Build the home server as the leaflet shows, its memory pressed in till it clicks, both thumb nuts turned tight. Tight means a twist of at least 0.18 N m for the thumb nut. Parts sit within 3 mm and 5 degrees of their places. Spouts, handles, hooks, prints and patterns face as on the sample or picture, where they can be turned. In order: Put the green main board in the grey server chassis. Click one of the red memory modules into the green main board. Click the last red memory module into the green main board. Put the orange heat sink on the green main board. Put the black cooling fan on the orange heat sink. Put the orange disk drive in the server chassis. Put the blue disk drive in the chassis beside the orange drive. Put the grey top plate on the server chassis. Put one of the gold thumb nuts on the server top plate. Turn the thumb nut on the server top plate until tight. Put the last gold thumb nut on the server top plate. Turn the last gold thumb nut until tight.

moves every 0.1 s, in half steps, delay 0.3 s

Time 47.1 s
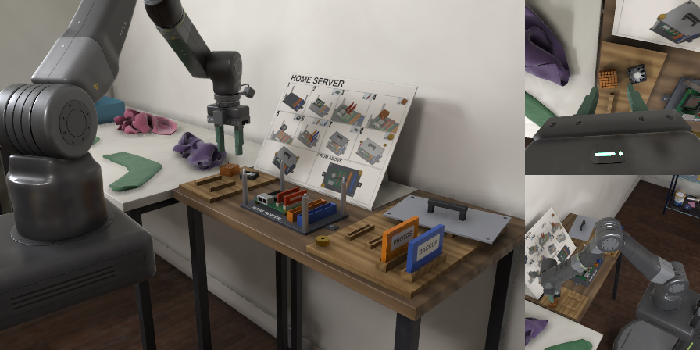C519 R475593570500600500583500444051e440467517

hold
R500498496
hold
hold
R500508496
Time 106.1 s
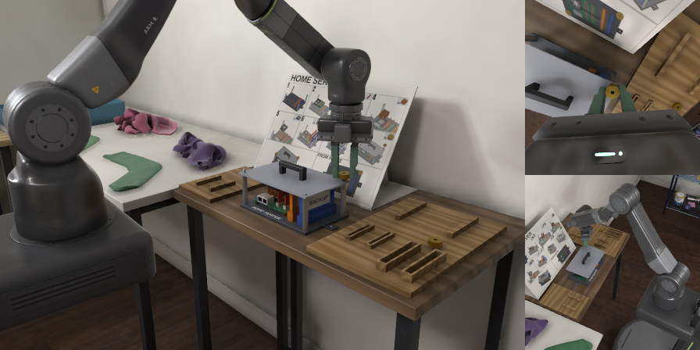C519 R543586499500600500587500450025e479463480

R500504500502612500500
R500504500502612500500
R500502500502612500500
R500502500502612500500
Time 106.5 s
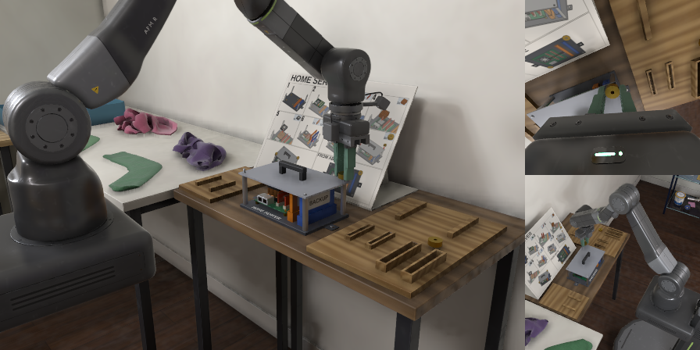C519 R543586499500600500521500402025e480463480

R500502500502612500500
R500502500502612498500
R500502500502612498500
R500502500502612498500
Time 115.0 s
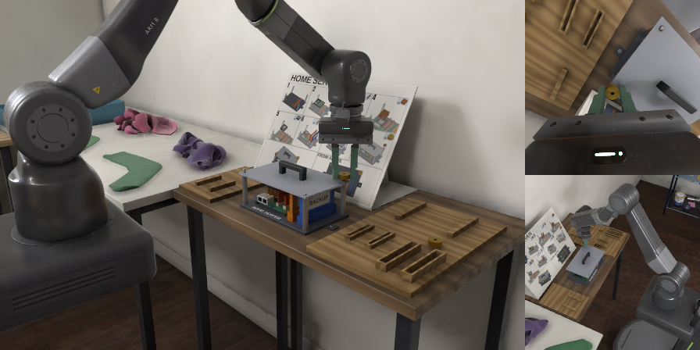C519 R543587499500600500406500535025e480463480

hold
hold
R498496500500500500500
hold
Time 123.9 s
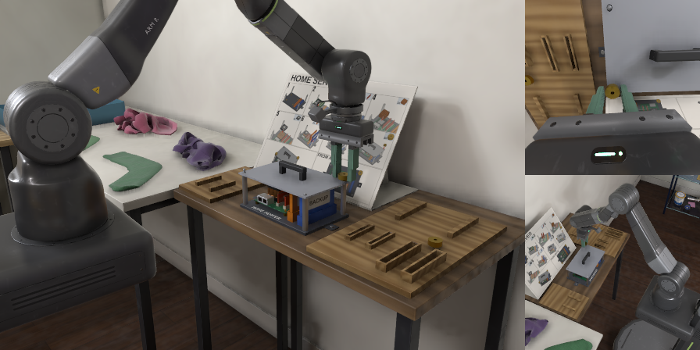C519 R543587500500600500431500572035e480463480

R498498500500410498500
R498498500500396500500
R498498498500390500500
R498498498500388500500
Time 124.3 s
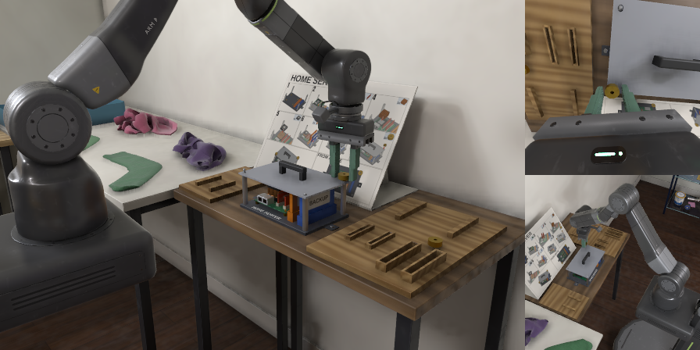C519 R543587500501600500412500548033e479463480

R498498500500390500500
R498500500498390500500
R498500500498388498500
R498498500500388500500
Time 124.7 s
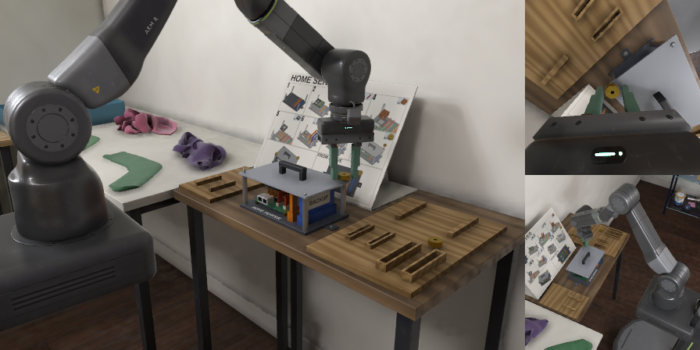C519 R543587500500600501405500468033e480463480

R498498498500390500500
R498498498500390500500
R498498500500390500500
R498498500500390500500
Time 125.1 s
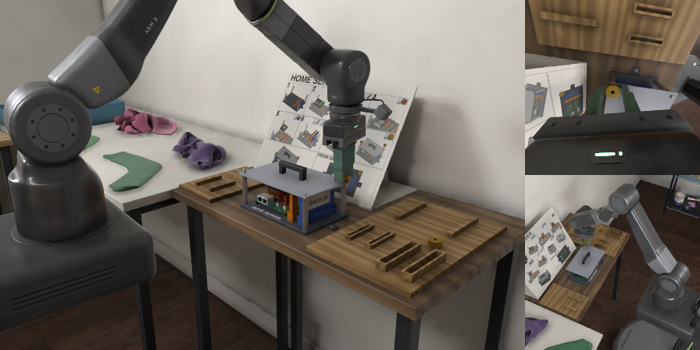C519 R543587500500600500460500408033e480463480

R498498500500390500500
R498498500500388498500
R498498500500388498500
R498498500498390500500
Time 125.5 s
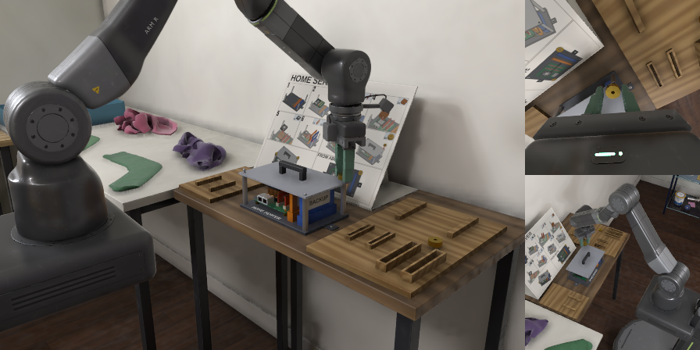C519 R543587500500600501541501409033e480463480

R498500500498390500500
R498500500500390498500
R498498498500390498500
R498498498500388500500
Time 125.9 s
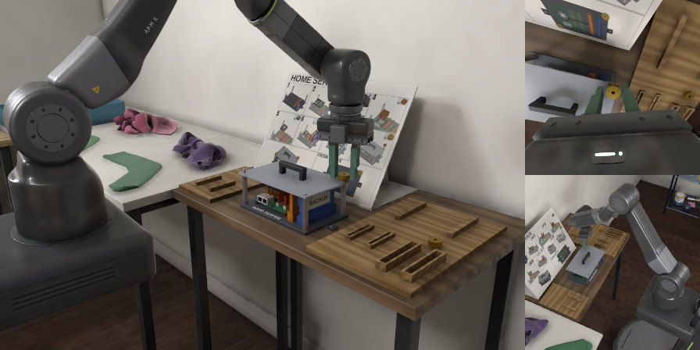C519 R543587500500600500595500469033e480463480

R498498500500388500500
R500498500500390500500
R498498500498390498500
R498500498500390498500
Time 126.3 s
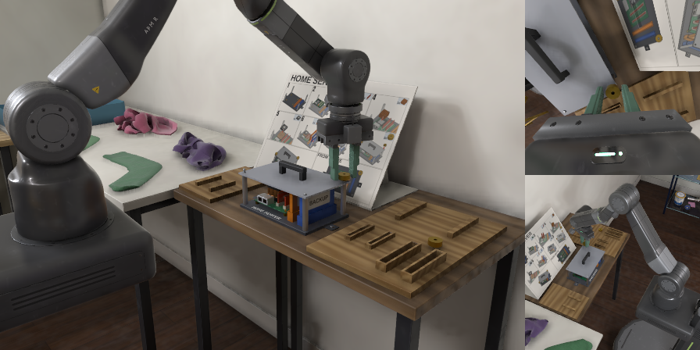C519 R543587500500600501586500551033e480463480

R498498500500392500496
R500498498500398500500
R498498500500422500500
R498498500500464500500
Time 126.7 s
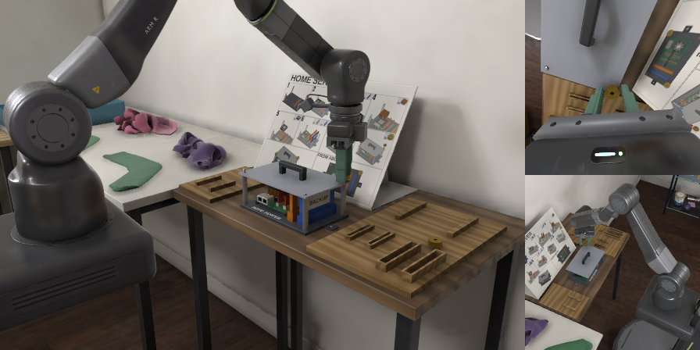C519 R543587500500600501521499598033e480463480

hold
R498500500500500498500
R498500500500500498492
R498498500500500500500
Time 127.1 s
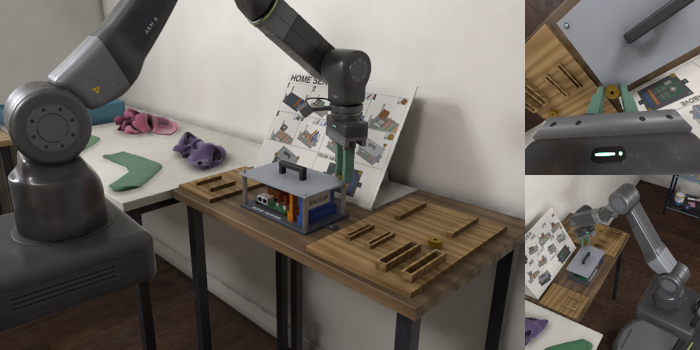C519 R543587500500600500476500597029e480463480

R498498500500500500492
hold
R498498500500522500500
R498498500500562500500
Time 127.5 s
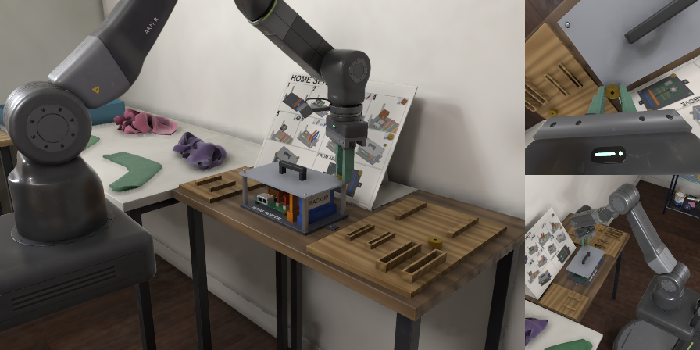C519 R543587499501600500476500597025e480463480

R498498500502592500500
R498498502502604500500
R498498502502608500500
R498498502502610500500
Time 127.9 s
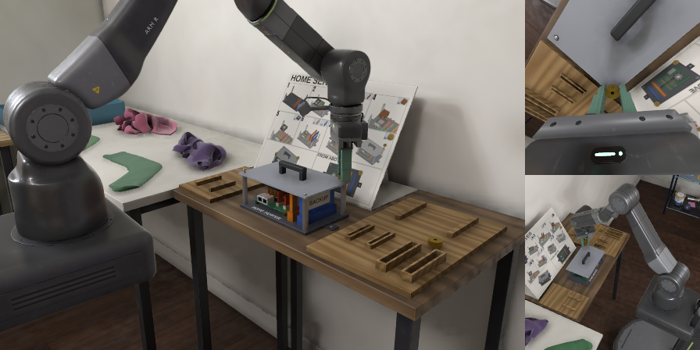C519 R543587499501600500516500599025e480463480

R498498500502612500500
R498498500502612500500
R498498500502610500500
R498498500502610500500
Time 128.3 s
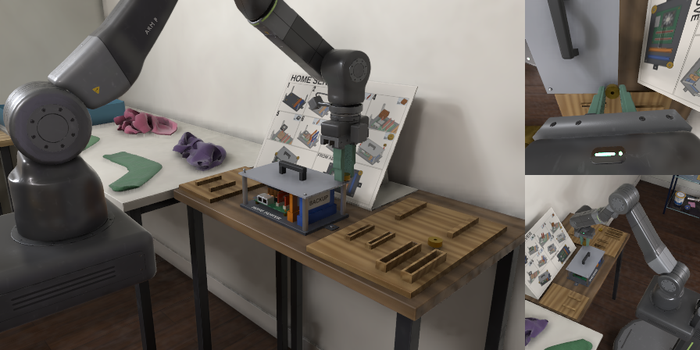C519 R543587499500600500584500555025e480463480

R498498500502612498500
R498496502502612498500
R498496502502610498500
R498496500502610498500
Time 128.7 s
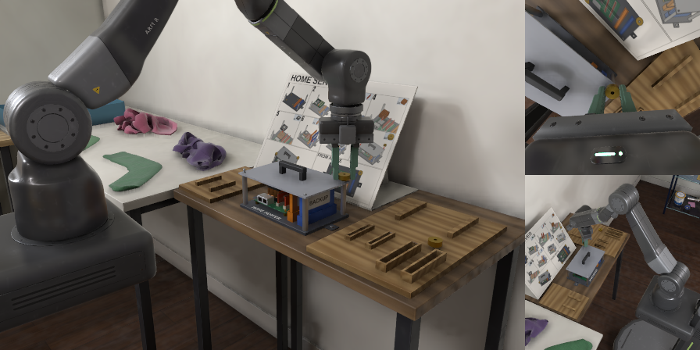C519 R543587499500600500597500474025e480463480

R498496500502610498500
R498496500502610498500
R498496500502612500500
R498496502502612500500
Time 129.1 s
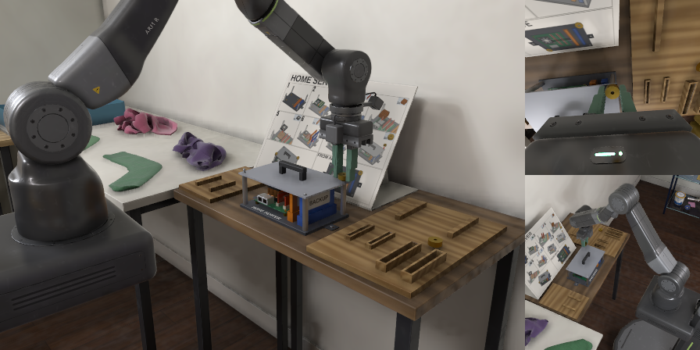C519 R543587499500600500546500411025e480463480

R498496502502610500500
R498496502502610500500
R498496502502612500500
R498496502502612500500
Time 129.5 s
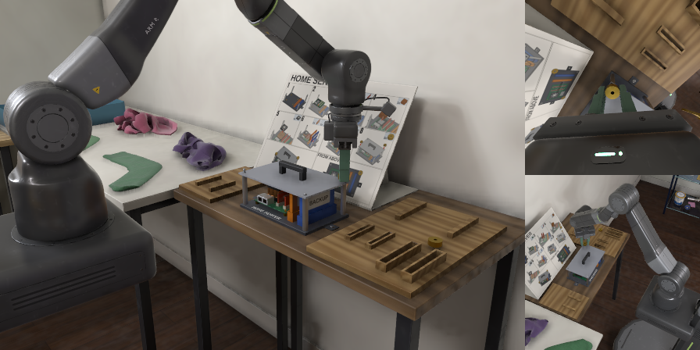C519 R543587499500600500465500406025e480463480

R498496502502610500500
R498496502502610500500
R498496502502612500500
R498496502502612498500
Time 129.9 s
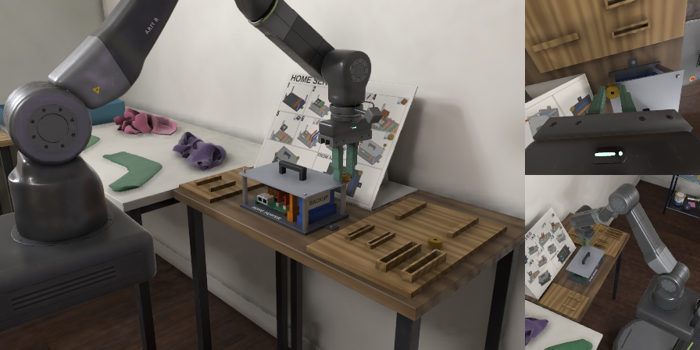C519 R543587499500600500407500463025e480463480

R498496502502608498500
R498496502502602498500
R498496502502576498500
R498496502502536498500
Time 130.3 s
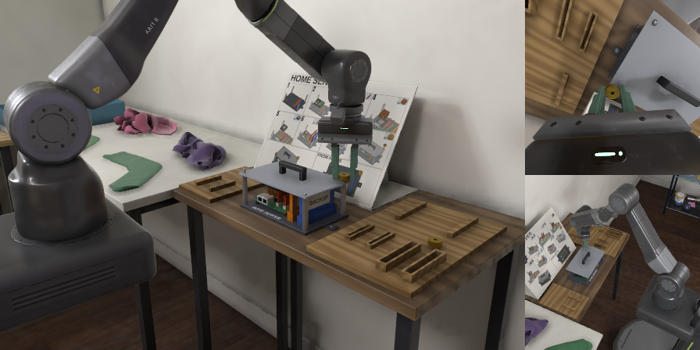C519 R543587499500600500410500544025e480463480

hold
hold
R498496502500500500510
R498496502500500500508
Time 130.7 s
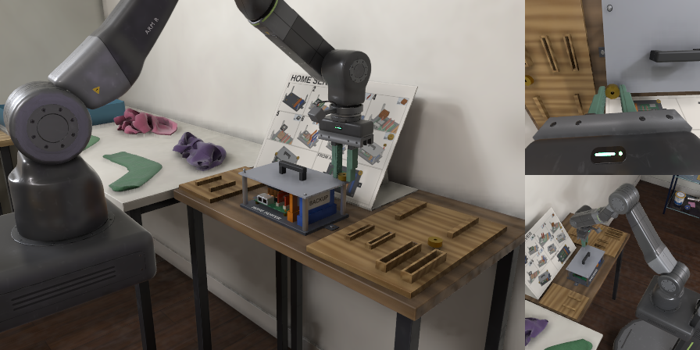C519 R543587499500600500431500572025e480463480

hold
hold
R498498500500492498500
R498498498500458500500
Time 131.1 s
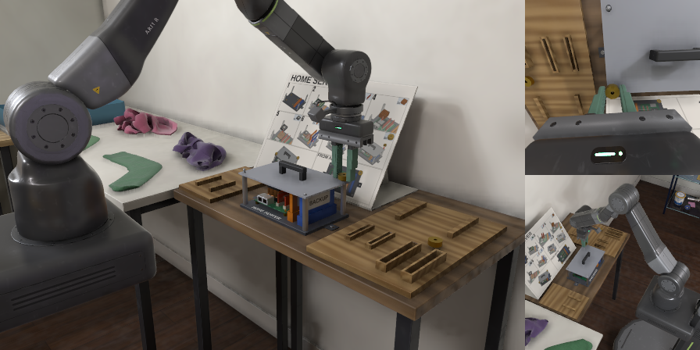C519 R543587500500600500431500573035e480463480

R498498498500422500500
R498500498500400500500
R498500500500392500500
R498498500500390500500
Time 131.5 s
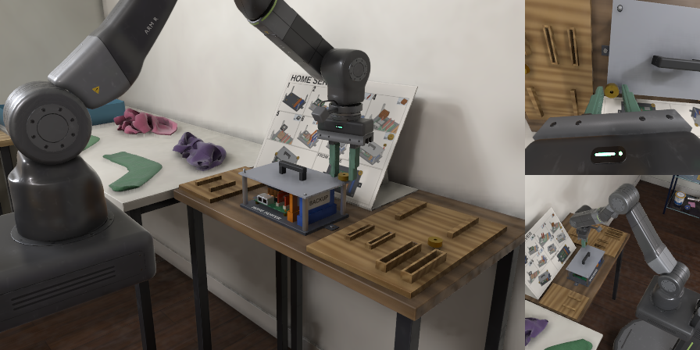C519 R543587500500600500412500548033e480463480

R498498500500390500500
R498498498500390500500
R498498498500388500500
R498498500500388500500
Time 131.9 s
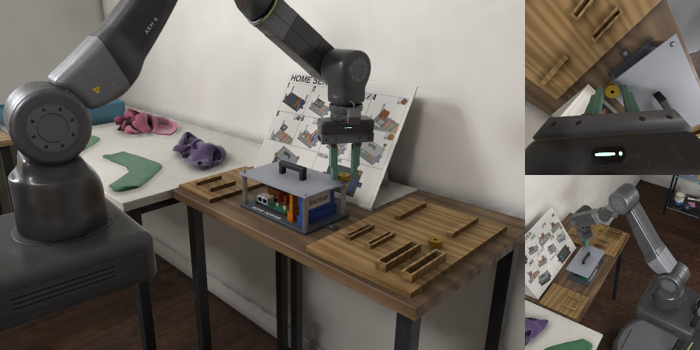C519 R543587500500600500405500469033e480463480

R498498500500390498500
R498500500500390498500
R498498500500390500500
R498498500498390500500
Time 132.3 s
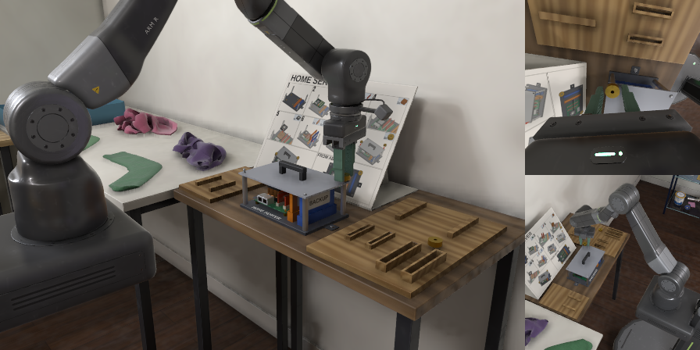C519 R543587500500600500460501408033e479463480

R498498498498388500500
R498498500500388500500
R500500500500390500500
R498500500500390498500
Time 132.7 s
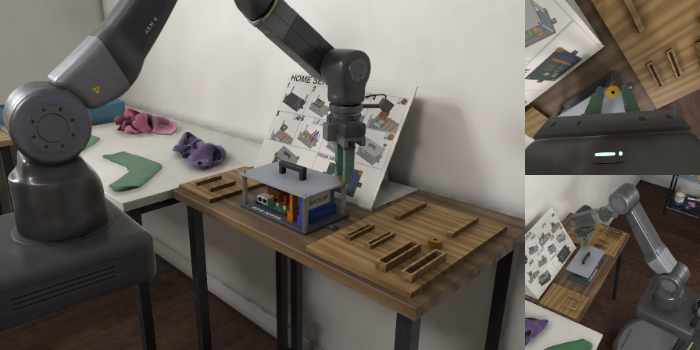C519 R543587500500600500541500409033e479463480

R498498500500390498500
R498496498500390500500
R498498498498388500500
R498500500498388500500
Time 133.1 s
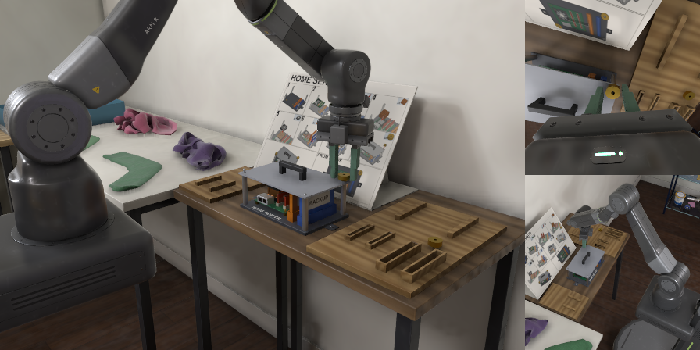C519 R543587500501600501595500469033e479463480

R498498500500390500500
R498498500500390500500
R498498500500390498500
R498500500500388498500
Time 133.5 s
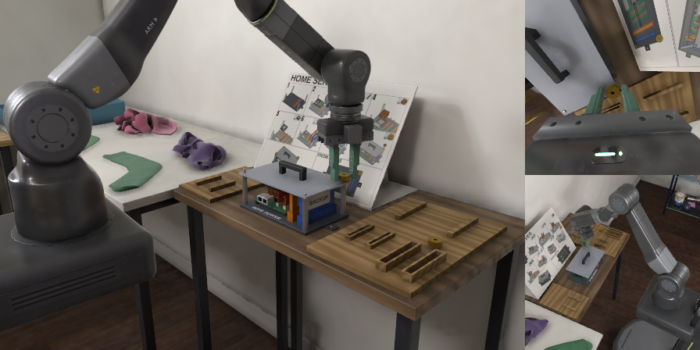C519 R543587500500600500586500550033e480463480

R500498498500390500496
R498498498500396500500
R498498500500406500500
R498498500500442500500
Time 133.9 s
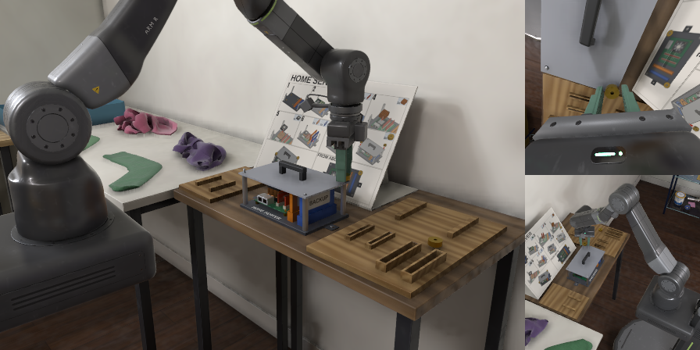C519 R543587500500600500521500598033e480463480

R498498500500480500500
hold
R498498500500500498492
hold
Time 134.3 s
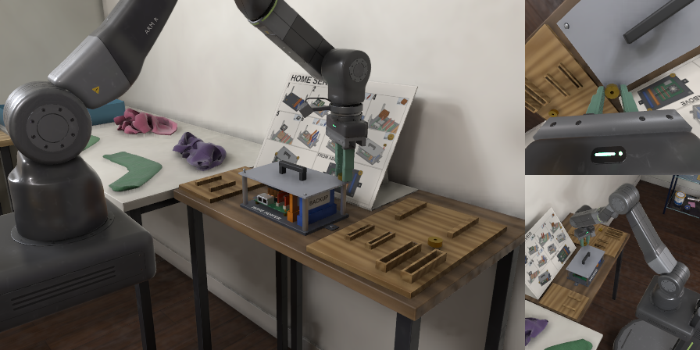C519 R543587500500600500476500597029e480463480

R498500502500502500492
hold
R498500500500506500500
R498500500500540500500
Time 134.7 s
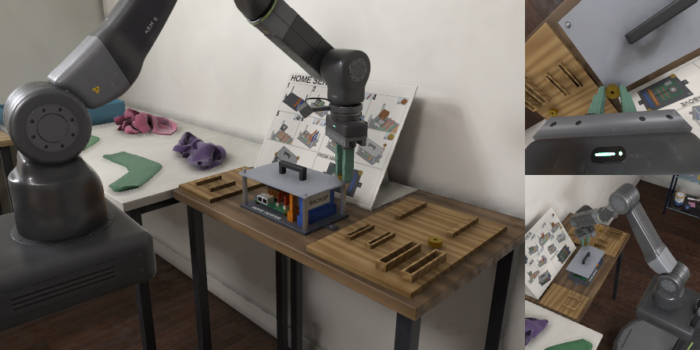C519 R543587499501600500476500597025e480463480

R498500500502578500500
R498500500502600500500
R498500500502608500500
R498498500502610500500
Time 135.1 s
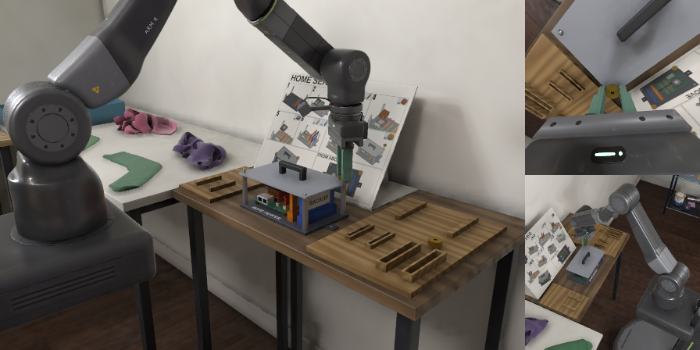C519 R543587499501600500506500600025e480463480

R498498500502610500500
R498498500502610500500
R498498500502612500500
R498498500502612500500
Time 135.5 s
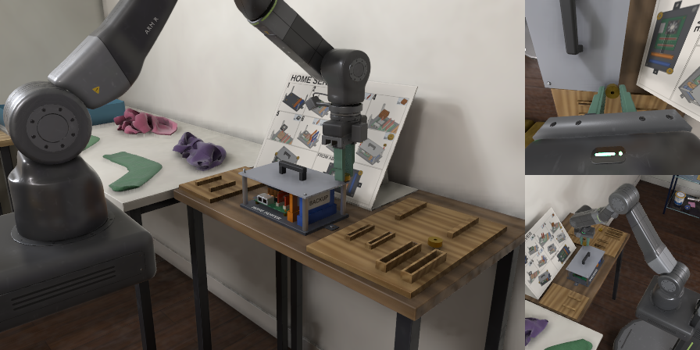C519 R543587500500600500577500564025e480463480

R498498500502610500500
R498498500502610498500
R498498500502612498500
R498498500502612500500
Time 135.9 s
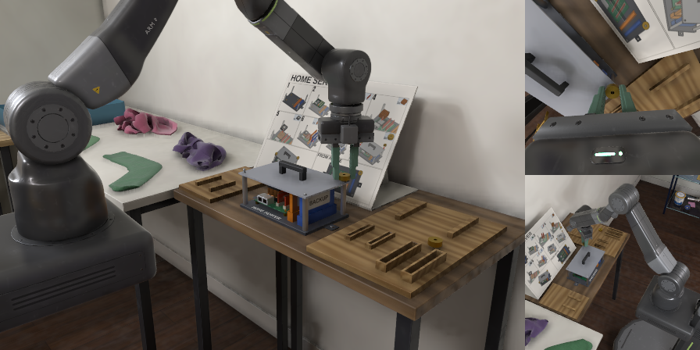C519 R543587500500600500599500485025e480463480

R498498500502610500500
R498498500500610500500
R496498500502610500500
R496498500502612500500
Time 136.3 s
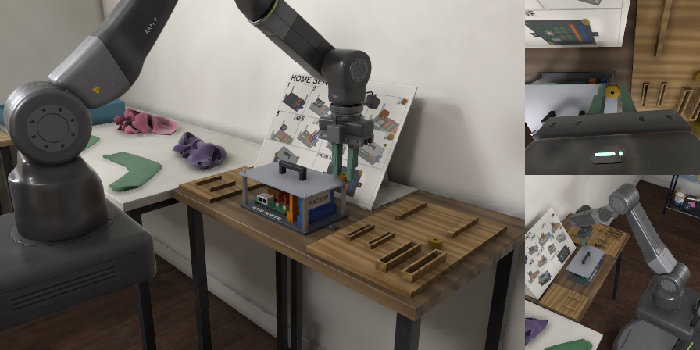C519 R543587500500600500555500417025e480463480

R496498500500612500500
R496498500502610500500
R496498502502610500500
R496498502502610500500
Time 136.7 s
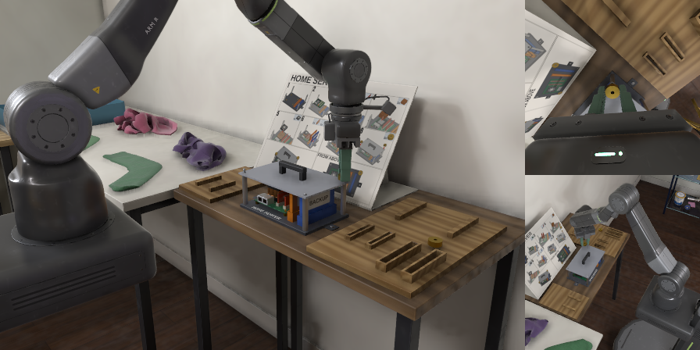C519 R543587499500600500475500403025e480463480

R498498502502610500500
R498498502502612500500
R498498502502612500500
R498498502502610500500
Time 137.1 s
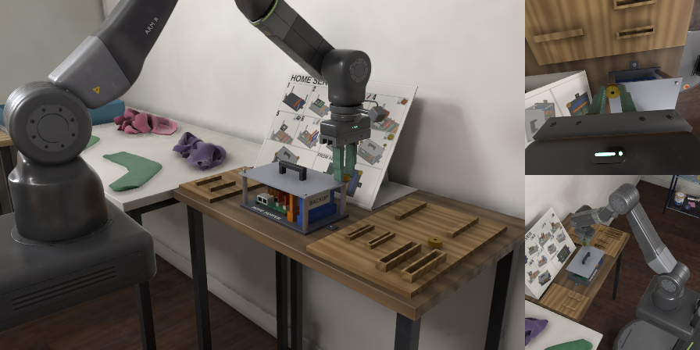C519 R543587499500600500411500454025e480463480

R498498502502610498500
R498498502502606498500
R498498502502592498500
R498498502500556498500
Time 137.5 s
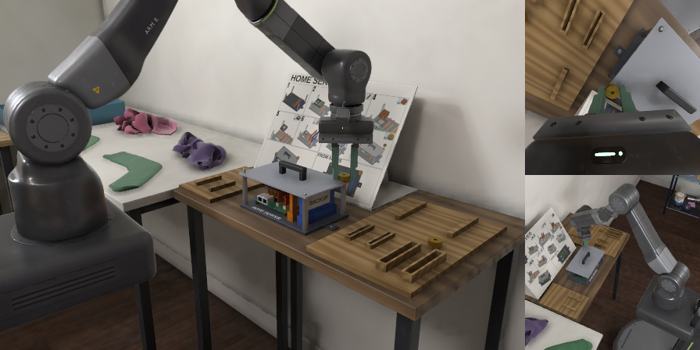C519 R543587499500600500406500535025e480463480

R498498502500520500500
hold
hold
R498498502500500498510
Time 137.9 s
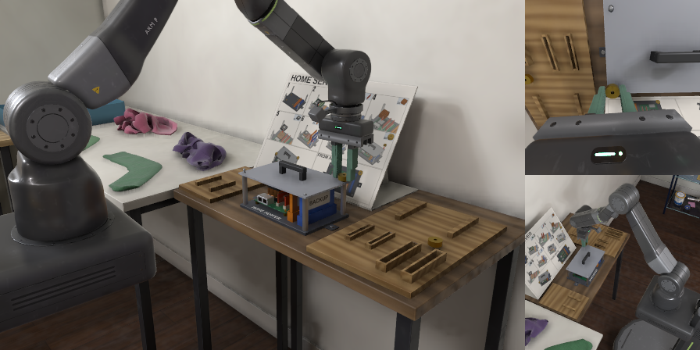C519 R543587499500600500431500572025e480463480

R498498502500500498508
R498498502500498500500
hold
hold
hold
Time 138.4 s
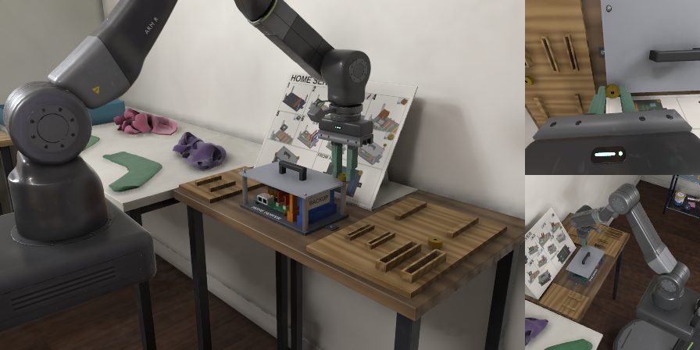C519 R543587499500600500431500573025e480463480

R498498498500496500500
R498498498500474500500
R498498500500448500500
R498498500500420500500
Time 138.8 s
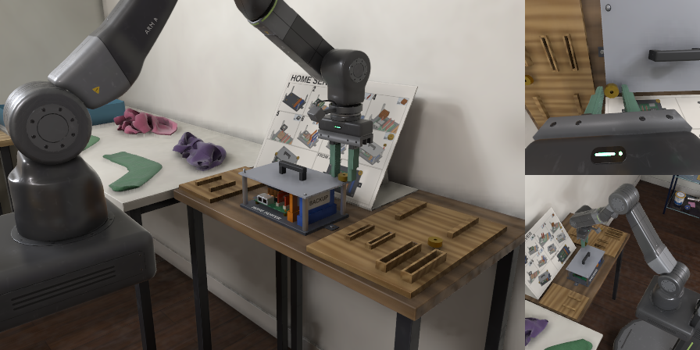C519 R543587500500600500430500572033e480463480

R498498500500400500500
R500498498500392498500
R500498500500392498500
R498498500500392500500
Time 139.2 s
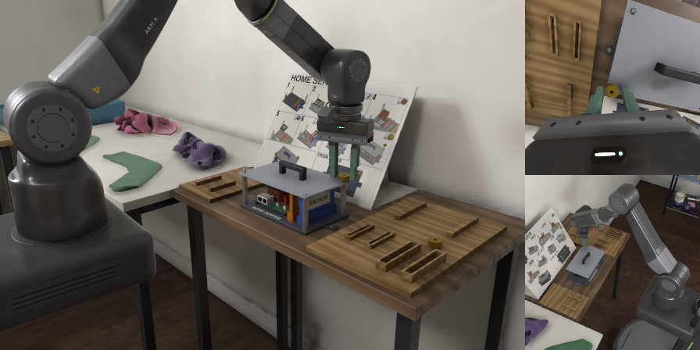C519 R543587500500600500406500533033e480463480

R498500500500390500500
R498500498500390500500
R498498498498390500500
R498498500498390500500
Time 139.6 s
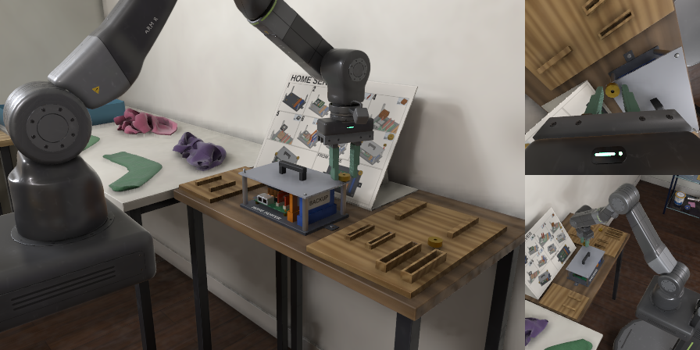C519 R543587500501600500412501453033e480463480

R498498500500390500500
R498498500500390500500
R498498500500390500500
R498498500500390500500
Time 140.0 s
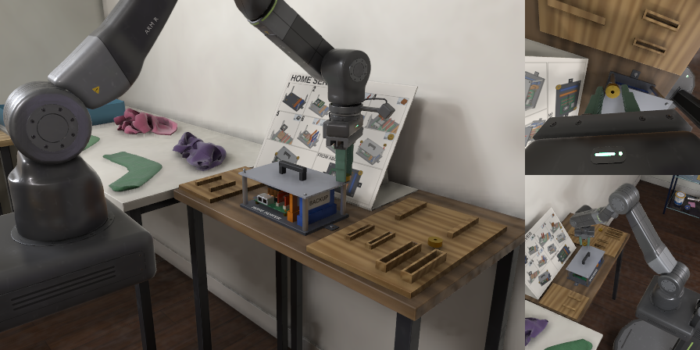C519 R543587500500600500475500403033e480463480

R498498498500390500500
R498498498500390498500
R498500500500392498500
R498500500498392500500
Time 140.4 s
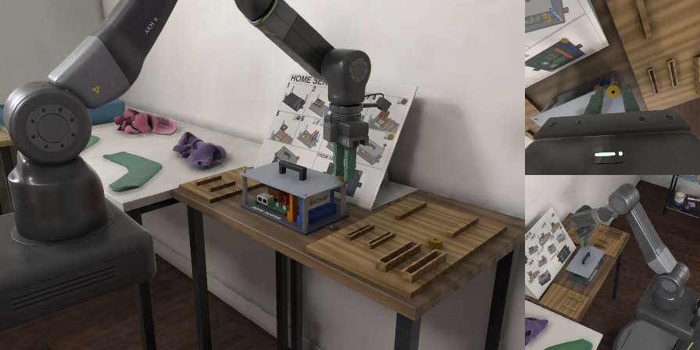C519 R543587500500600500555500416033e480463480

R498498500498394500496
R498498500500410500500
R498498500500432500500
R500498500500464500500
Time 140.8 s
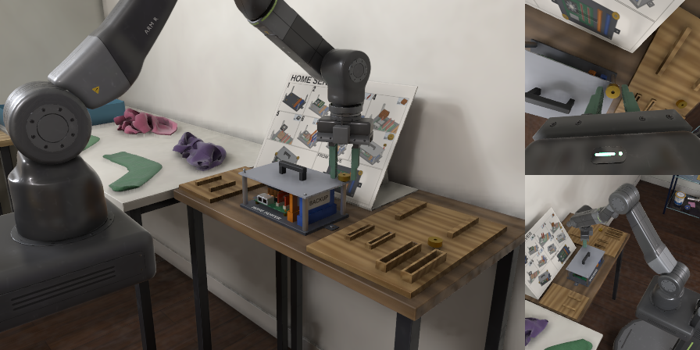C519 R543587500500600500599500483033e480463480

hold
R498498498500498498500
R498500498500500498492
hold
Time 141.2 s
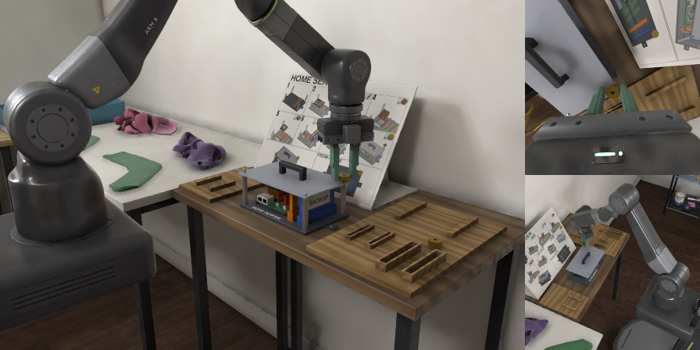C519 R543587500500600500597500524029e480463480

R498498500500500500492
hold
R498498500500506500500
R498498500500528500500
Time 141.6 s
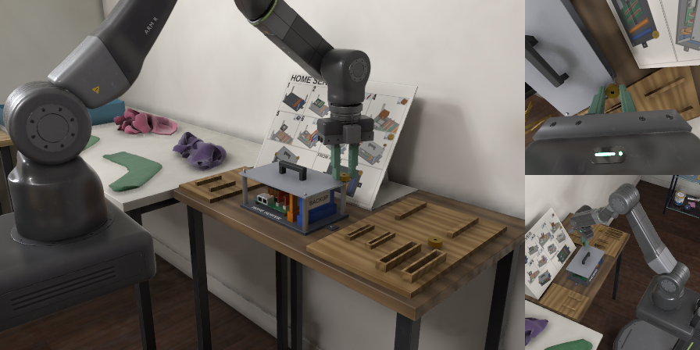C519 R543587500501600500597499525025e480463480

R498498500502556500500
R498498500502584500500
R498498500502602500500
R498498500502608500500
R498498500502610500500
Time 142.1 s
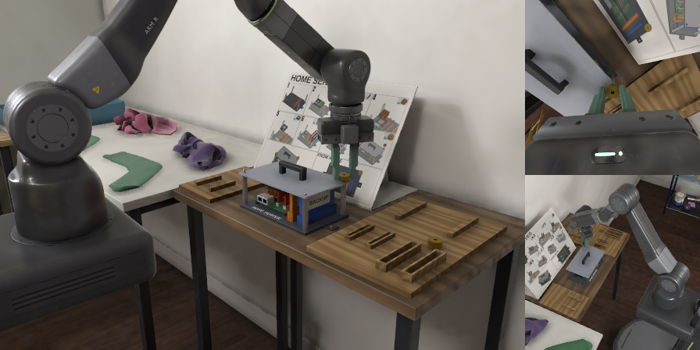C519 R543587500501600500600499495025e480463480

R496498500502610500500
R496498500502612500500
R496498500502614502500
R498498500502616502500
